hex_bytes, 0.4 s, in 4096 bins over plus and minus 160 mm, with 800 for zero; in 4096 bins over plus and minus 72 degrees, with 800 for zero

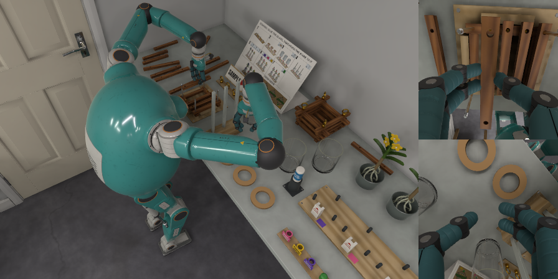R 159 973 850, 0 100 -1, -97 0 22, 25, tips 0 -22 146, 12 21 147, -12 20 146. L -44 1053 1229, -1 100 2, 53 3 -85, 12, tips 0 14 145, 12 -15 146, -12 -14 146. Base. Camera 1178, 1 78 63, 100 -1 0

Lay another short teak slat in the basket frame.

800800800800800800CCD8008008008008008008008008007FC818AD4800800800FF4800800800800800800800800800800800800
